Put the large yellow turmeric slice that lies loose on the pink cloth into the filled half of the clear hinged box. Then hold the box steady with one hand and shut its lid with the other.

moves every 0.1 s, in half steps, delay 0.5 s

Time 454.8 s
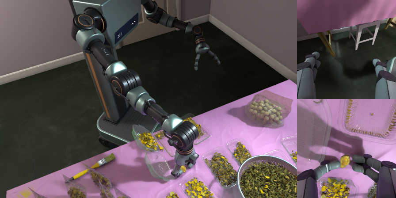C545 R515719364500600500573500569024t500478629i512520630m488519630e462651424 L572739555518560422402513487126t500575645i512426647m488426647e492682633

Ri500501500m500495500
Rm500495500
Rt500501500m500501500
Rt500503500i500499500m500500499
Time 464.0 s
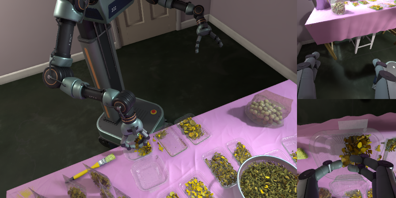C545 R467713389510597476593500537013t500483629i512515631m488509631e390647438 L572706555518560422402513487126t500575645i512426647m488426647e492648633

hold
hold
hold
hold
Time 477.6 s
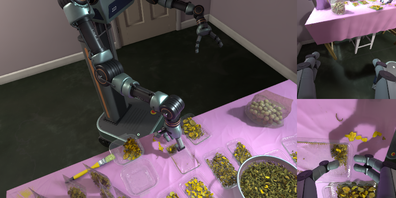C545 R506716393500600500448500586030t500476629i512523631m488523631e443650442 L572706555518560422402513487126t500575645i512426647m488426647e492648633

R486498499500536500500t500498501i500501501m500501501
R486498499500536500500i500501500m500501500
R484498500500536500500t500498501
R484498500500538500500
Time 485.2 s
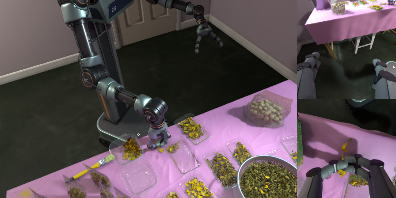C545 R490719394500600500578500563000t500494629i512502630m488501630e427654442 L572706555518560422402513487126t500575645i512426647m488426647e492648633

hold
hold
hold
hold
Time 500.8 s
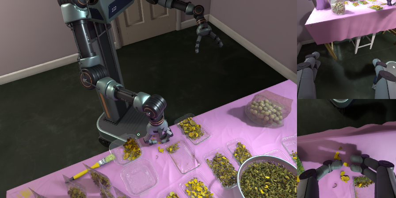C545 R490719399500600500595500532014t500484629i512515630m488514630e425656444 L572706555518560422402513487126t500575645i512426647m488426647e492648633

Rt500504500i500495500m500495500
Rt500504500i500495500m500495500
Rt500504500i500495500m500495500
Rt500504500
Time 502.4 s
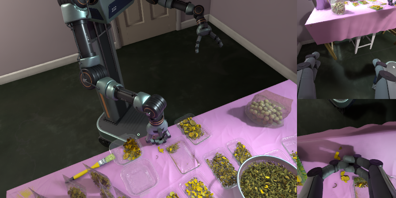C545 R490719399500600500595500532000t500496629i512500630m488500630e425656444 L572706555518560422402513487126t500575645i512426647m488426647e492648633

hold
hold
hold
hold
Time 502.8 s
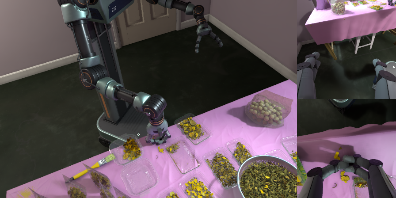C545 R490719399500600500595500532000t500496628i512500630m488500630e425656444 L572706555518560422402513487126t500575645i512426647m488426647e492648633

R498498500
R498494500
R498490500
R498484500
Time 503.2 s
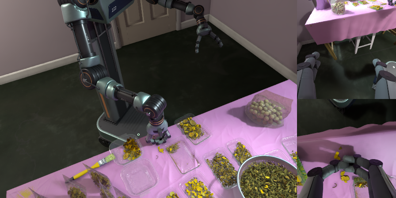C545 R490719399500600500595500532000t500496628i512500630m488500630e425656444 L572706555518560422402513487126t500575645i512426647m488426647e492648633

R498480500
R498474502
R500468500t500499501i500504500m500504500
R498464500t500498501m500505500
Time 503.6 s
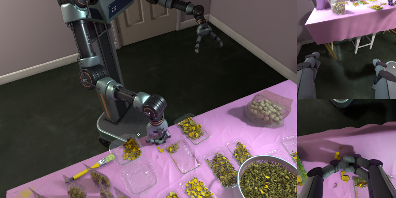C545 R490719399500600500595500532000t500496628i512500631m488500631e425656444 L572706555518560422402513487126t500575645i512426647m488426647e492648633

R500470500
R498480500
Rt500498501i500501500m500501500
hold
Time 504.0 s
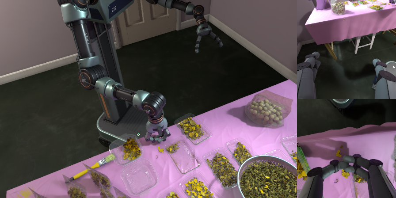C545 R490715399500600500595500532000t500496628i512500631m488500631e424656443 L572706555518560422402513487126t500575645i512426647m488426647e492648633

hold
hold
Rt500499500
Ri500500499
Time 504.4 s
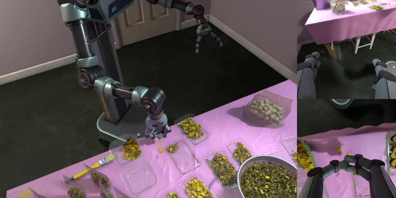C545 R490709399500600500595500532000t500496628i512503631m488504630e423655442 L572706555518560422402513487126t500575645i512426647m488426647e492648633

hold
hold
Rt500500501
hold
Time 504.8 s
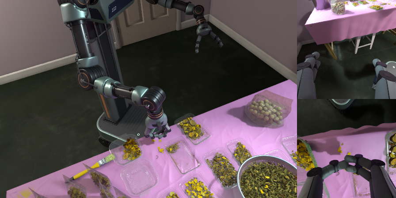C545 R490709398500600500595500532000t500496628i512504631m488504630e423655442 L572706555518560422402513487126t500575645i512426647m488426647e492648633

hold
hold
hold
hold
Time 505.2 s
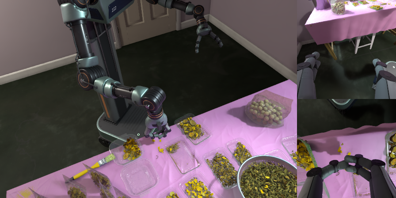C545 R490709399500600500595500532000t500496628i512504630m488504630e423655442 L572706555518560422402513487126t500575645i512426647m488426647e492648633

R500500502500492500500t500498501
R500500502500484500500t500495501i500503500m500503500
R502502502500476500500t500492501i500506500m500506500
R504504502500468500500t500493501i500507500m500507500
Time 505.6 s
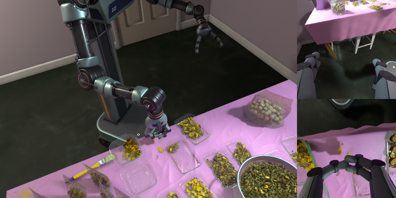C545 R490709399500600500595500532000t500496628i512504630m488504630e423655442 L572706555518560422402513487126t500575645i512426647m488426647e492648633

R504506502500464500500i500504501
R502506502500464500500
R502504502500466500500m500500501
R504504502500466500500t500501500m500499500
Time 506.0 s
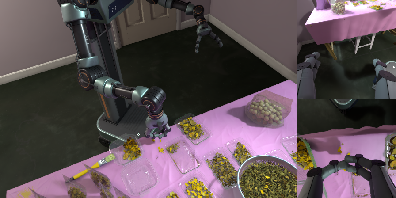C545 R490709399500600500593500538000t500495628i512505630m488504630e423655442 L572706555518560422402513487126t500575645i512426647m488426647e492648633

R504506502500464500500
R502506502500464500500
R502504502500466498500
R502502502500470498500
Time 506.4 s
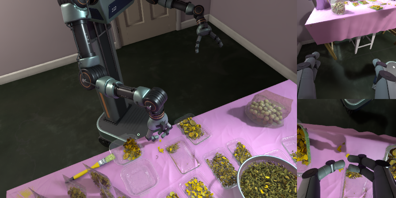C545 R491710399500600500580500560006t500488629i512510631m488511630e425655443 L572706555518560422402513487126t500575645i512426647m488426647e492648633

R502502502500476500500
R502502500500484500500
hold
R498498500
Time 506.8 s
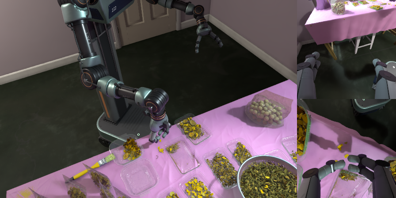C545 R492712399500600500561500579005t500489629i512511631m488510631e426655443 L572706555518560422402513487126t500575645i512426647m488426647e492648633

hold
hold
hold
hold
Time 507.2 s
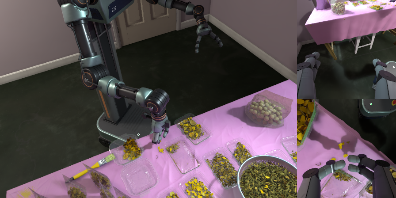C545 R493713399500600500546500589004t500489629i512511631m488510631e427655444 L572706555518560422402513487126t500575645i512426647m488426647e492648633

hold
hold
hold
hold
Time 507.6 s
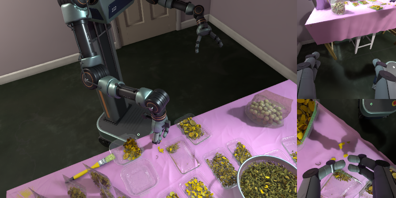C545 R493713399500600500546500589004t500489629i512511631m488510631e427655444 L572706555518560422402513487126t500575645i512426647m488426647e492648633

hold
hold
hold
hold
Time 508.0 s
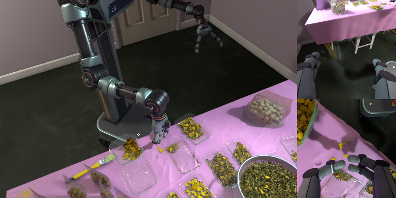C545 R493713399500600500546500589004t500489629i512511631m488510631e427655444 L572706555518560422402513487126t500575645i512426647m488426647e492648633

hold
hold
R498506500t500493500i500506500m500506500
R498514500
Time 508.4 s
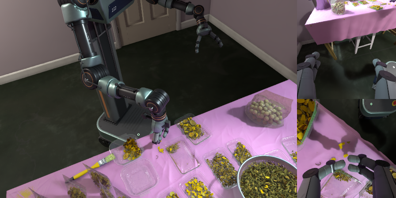C545 R493713399500600500546500589004t500489629i512511631m488510631e427655444 L572706555518560422402513487126t500575645i512426647m488426647e492648633

R498518500500502500500
R498518498
R498516498
R498514500
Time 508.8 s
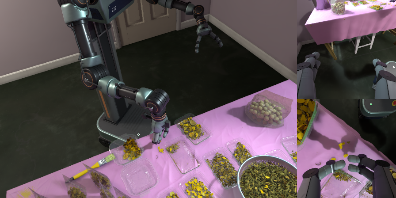C545 R493713399500600500546500589004t500489629i512511631m488510631e427655444 L572706555518560422402513487126t500575645i512426647m488426647e492648633

R498510500
R498506500
hold
hold
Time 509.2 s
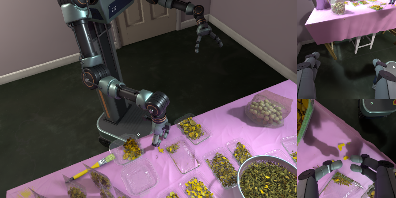C545 R493717399500600500547500588017t500482629i512516631m488516631e427656444 L572706555518560422402513487126t500575645i512426647m488426647e492648633

R498500500500502500500
Rm500501500
hold
hold
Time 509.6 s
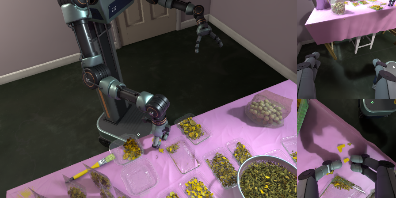C545 R493719399500600500547500589017t500482629i512516631m488516630e428656445 L572706555518560422402513487126t500575645i512426647m488426647e492648633

hold
Rm500501501
Rt500505500i500495500m500496500
hold
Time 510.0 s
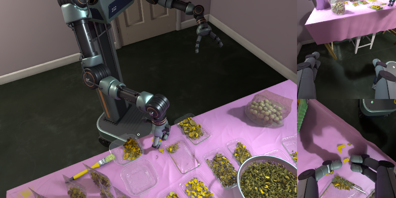C545 R493719399500600500547500588017t500482629i512516630m488516630e428656445 L572706555518560422402513487126t500575645i512426647m488426647e492648633

Ri500495500m500495500
Rt500503500i500497500m500496500
Rt500499500i500499500m500499500
Rt500507496i500494497m500494497
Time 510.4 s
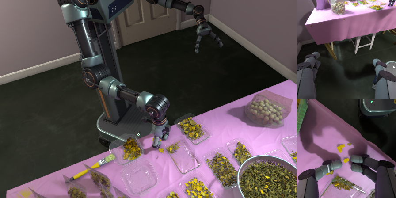C545 R493719399500600500547500588017t500482629i512516630m488516630e428656445 L572706555518560422402513487126t500575645i512426647m488426647e492648633

Rt500513491i500488493m500489493
Rt500515490i500487493m500487493
Rt500496504i500504503m500503503
hold
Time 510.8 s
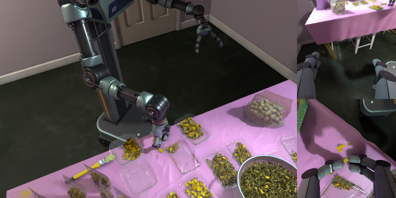C545 R493719399500600500547500588007t500487629i512511630m488512630e428656445 L572706555518560422402513487126t500575645i512426647m488426647e492648633

Rm500506504
hold
Rt500499501i500502501
Rt500499501
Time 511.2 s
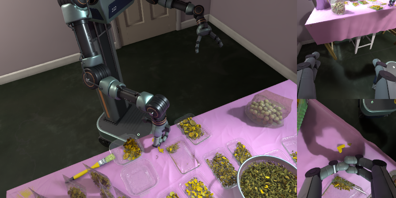C545 R493719399500600500547500588000t500496623i512503626m488503625e428656445 L572706555518560422402513487126t500575645i512426647m488426647e492648633

Rm500501501
hold
Rt500499501
hold
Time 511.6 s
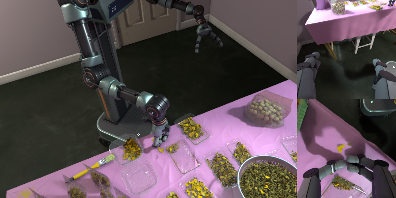C545 R493719399500600500547500588002t500490629i512509630m488509630e428656445 L572706555518560422402513487126t500575645i512426647m488426647e492648633

Rm500501501
hold
hold
R498492500t500491501i500507500m500509500
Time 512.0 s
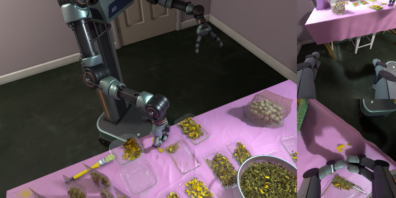C545 R493719399500600500547500588003t500490629i512509630m488509630e428656445 L572706555518560422402513487126t500575645i512426647m488426647e492648633

R498484500t500486500i500510500m500514500
R498474498500498500500t500490500i500509500m500510500
R496466496500496500500t500497499m500504500
R493464489500488500500
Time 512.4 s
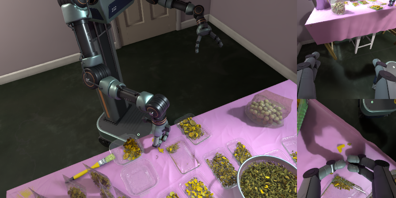C545 R493719399500600500547500588003t500489629i512510630m488509630e428656445 L572706555518560422402513487126t500575645i512426647m488426647e492648633

R490466481500478500500t500501500
R489466475500474500500
R487470475500474500500
R488478483500480500500
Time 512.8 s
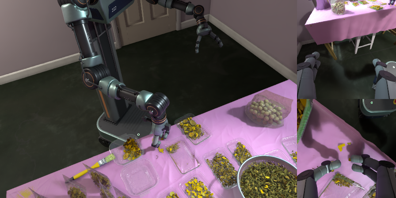C545 R493716399500600500547500588024t500478630i512518630m488520631e427656444 L572706555518560422402513487126t500575645i512426647m488426647e492648633

R493486491500488500500
R496492496
R498496498500498500500
hold
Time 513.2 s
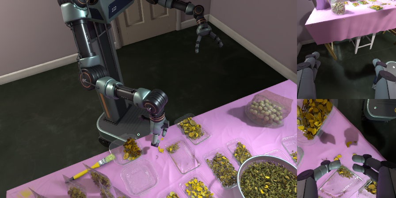C545 R491709395500600500534500594025t500479629i512520631m488521631e425653440 L572706555518560422402513487126t500575645i512426647m488426647e492648633

hold
hold
hold
hold
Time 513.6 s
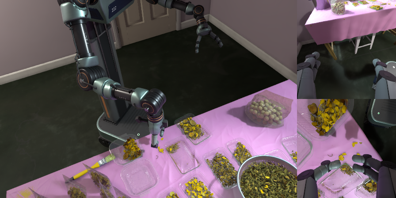C545 R490706392500600500525500597025t500479630i512520631m488521631e424652438 L572706555518560422402513487126t500575645i512426647m488426647e492648633

hold
hold
hold
hold
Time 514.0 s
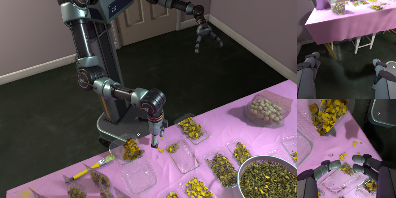C545 R490706392500600500524500597025t500479630i512520631m488521631e424652438 L572706555518560422402513487126t500575645i512426647m488426647e492648633

hold
hold
hold
hold
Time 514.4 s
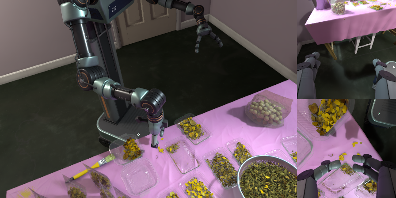C545 R490706392500600500524500597025t500479630i512520631m488521631e424652438 L572706555518560422402513487126t500575645i512426647m488426647e492648633

R500504498500488500500t500496500i500504500m500504500
R501508494500476500500t500491501i500509500m500508500
R503512492500468498500t500492500m500508500
R503512490500464498500
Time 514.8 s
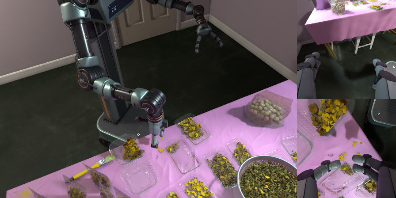C545 R490706392500600500524500597025t500479630i512520631m488521631e424652438 L572706555518560422402513487126t500575645i512426647m488426647e492648633

R503514490500462500500
R503514490500462500500
R503514490500464500500
R503514490498466500500
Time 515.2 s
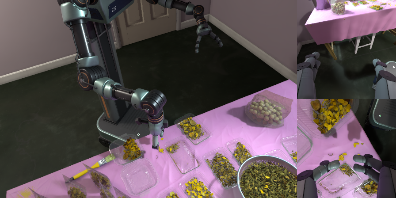C545 R490707392500600500516500599032t500475630i512524631m488524631e425652438 L572706555518560422402513487126t500575645i512426647m488426647e492648633

R501520494498476500500
R500528498500486500500
R500528500
R498524500
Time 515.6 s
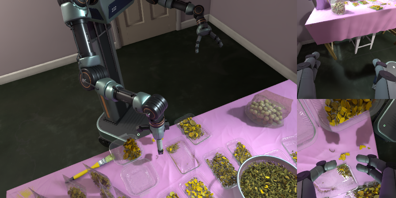C545 R491710389500600500488500599042t500470629i512529631m488529631e427651437 L572706555518560422402513487126t500575645i512426647m488426647e492648633

R498516500
R498510500
hold
hold
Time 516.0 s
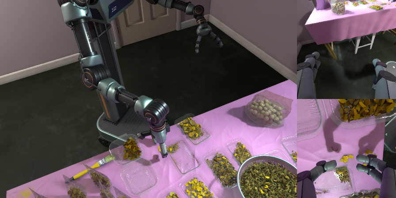C545 R492715388500600500469500595042t500470630i512529631m488529631e430651438 L572706555518560422402513487126t500575645i512426647m488426647e492648633

hold
hold
hold
hold
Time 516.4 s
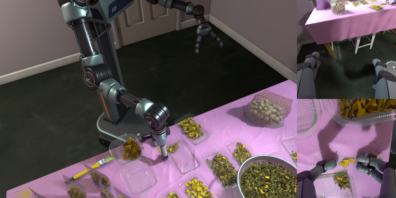C545 R492719388500600500469500595042t500470629i512529630m488529630e431651438 L572706555518560422402513487126t500575645i512426647m488426647e492648633

hold
Ri500500501
hold
Rt500506500i500495500m500495500
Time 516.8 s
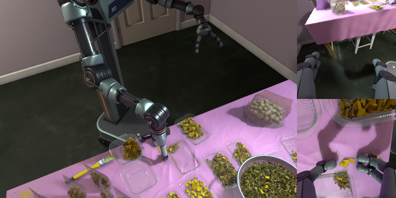C545 R492719388500600500469500595042t500470629i512529630m488529630e431651438 L572706555518560422402513487126t500575645i512426647m488426647e492648633

hold
Ri500495500
Ri500495500m500495500
Ri500495500
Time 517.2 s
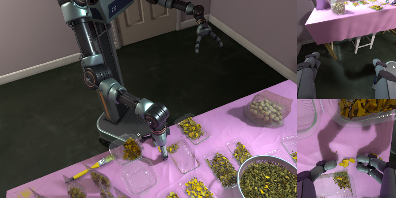C545 R492719388500600500469500595042t500470629i512529630m488529630e431651438 L572706555518560422402513487126t500575645i512426647m488426647e492648633

Rt500502500i500496500m500496500
Rt500503501i500496501m500496501
Ri500496501m500496501
Rt500503500i500495500m500496500
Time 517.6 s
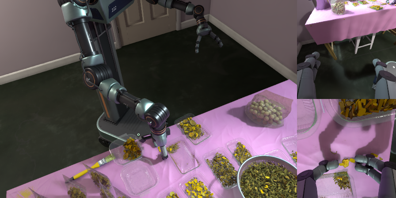C545 R492719387500600500469500595033t500475629i512525630m488525630e431651438 L572706555518560422402513487126t500575645i512426647m488426647e492648633

Rt500504500i500495500m500495500
Rt500504500i500495500m500495500
Rt500504500i500495500m500495500
Rt500504500i500495500m500495500
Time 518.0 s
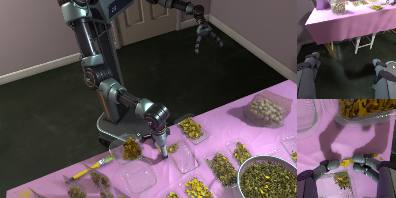C545 R492719387500600500469500595026t500477629i512520630m488520630e431651438 L572706555518560422402513487126t500575645i512426647m488426647e492648633

Rt500504500i500495500m500495500
Rt500504500i500495500m500496500
Rt500499500i500495500m500501500
Ri500495500
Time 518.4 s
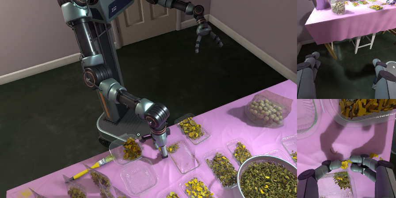C545 R492719387500600500469500595017t500481629i512514630m488515630e431651438 L572706555518560422402513487126t500575645i512426647m488426647e492648633

Ri500495500
Rt500501500i500501500m500500501
Rt500503500i500501500m500499500
Ri500501500
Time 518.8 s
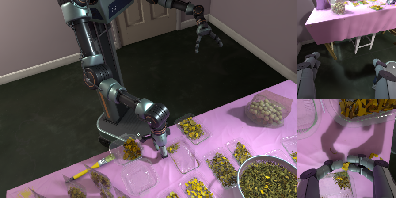C545 R492719387500600500469500595008t500484630i512508630m488511631e431651438 L572706555518560422402513487126t500575645i512426647m488426647e492648633

Rm500498500
hold
hold
hold
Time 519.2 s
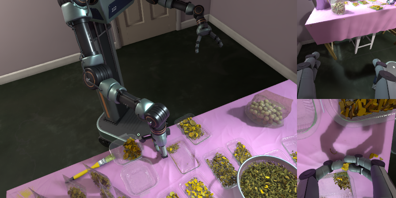C545 R492719387500600500469500595006t500484629i512503630m488511630e431651438 L572706555518560422402513487126t500575645i512426647m488426647e492648633

hold
hold
hold
hold
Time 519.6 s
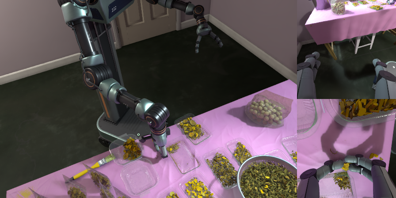C545 R492719387500600500469500595006t500485629i512505630m488512630e431651438 L572706555518560422402513487126t500575645i512426647m488426647e492648633

hold
hold
hold
hold
